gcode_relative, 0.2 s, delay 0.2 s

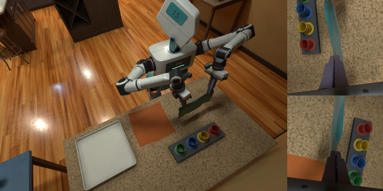R 448 -123 218, 18 24 -96, 97 13 21, 2. L 421 79 219, 23 -18 -96, -97 -13 -21, 2. Base. Camera 813 -467 995, -57 14 -81, 36 93 -8

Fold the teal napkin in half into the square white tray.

T1 G91 G1 X10.9 Y-5.1 Z1.0 A0.2 B-0.6 C0.1 S4.0
T2 G91 G1 X11.2 Y-4.4 Z1.3 A0.2 B-0.4 C0.1 S5.0
